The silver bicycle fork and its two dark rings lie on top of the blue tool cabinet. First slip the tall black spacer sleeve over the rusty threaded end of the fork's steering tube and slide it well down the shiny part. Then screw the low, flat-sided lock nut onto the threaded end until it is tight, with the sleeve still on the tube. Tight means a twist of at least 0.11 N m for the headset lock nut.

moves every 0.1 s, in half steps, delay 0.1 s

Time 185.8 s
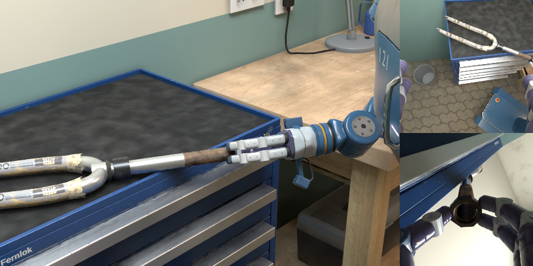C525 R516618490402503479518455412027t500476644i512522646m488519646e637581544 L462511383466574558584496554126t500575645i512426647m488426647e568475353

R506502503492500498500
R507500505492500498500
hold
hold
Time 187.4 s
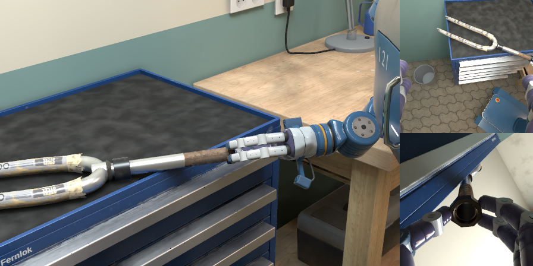C525 R516618490402502479517447417027t500476644i512522646m488519646e637581543 L461511383466574558584496554126t500575645i512426647m488426647e568475353

R506500503
hold
hold
R507500505497502499500
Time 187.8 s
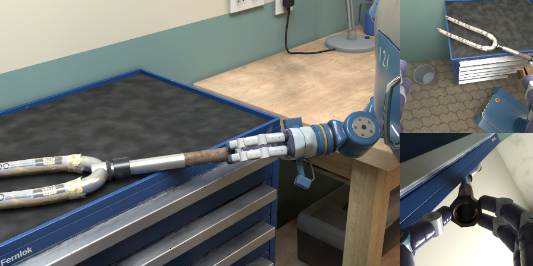C525 R516618490402502479517447417027t500476644i512522646m488519646e637582543 L462511383466574558584496554126t500575645i512426647m488426647e568475353

R507500505495502498500
hold
R506502503497500499500
hold
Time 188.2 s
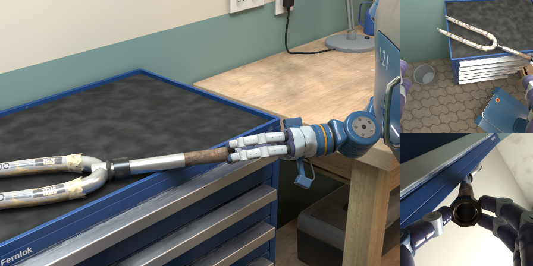C525 R516618490402502479516445418027t500476644i512522646m488519646e638582543 L462511383466574558584496554126t500575645i512426647m488426647e568475353

hold
hold
hold
hold
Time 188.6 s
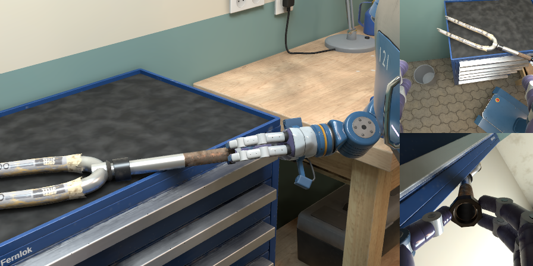C525 R516618490402502479516444419027t500476644i512522646m488519646e638582543 L462511383466574558584496554126t500575645i512426647m488426647e568475353

Rt500523491i500480492m500483494
Rt500508498i500493498m500494498
Rt500499500i500501500m500501500
Rt500497500i500503500m500503500
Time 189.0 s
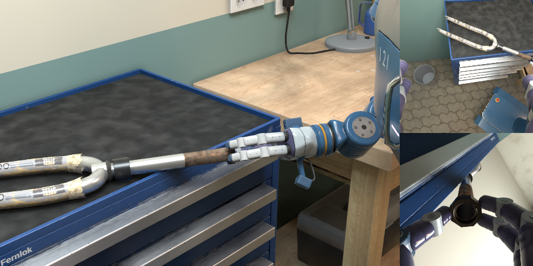C525 R516618490402502479516444419029t500475645i512522646m488520646e638582543 L462511383466574558584496554126t500575645i512426647m488426647e568475353

Rt500496500i500505500m500505500
R506502506t500491500i500511500m500513500
Rt500491500i500509500m500511500
Rt500496500i500506500
